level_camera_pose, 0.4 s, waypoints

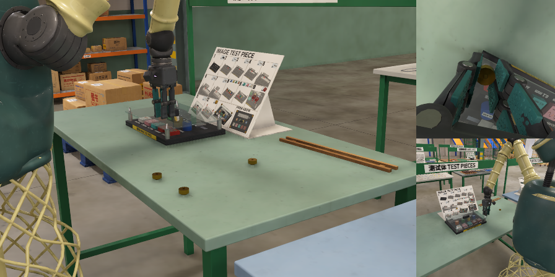R -150 353 1573, 1 100 0, -67 1 74, 20. Base. Camera 466, -1 27 96, 100 3 0
R463588643501600500433501574020 B500500500

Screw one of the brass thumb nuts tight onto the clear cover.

R463589644500600500433500574000
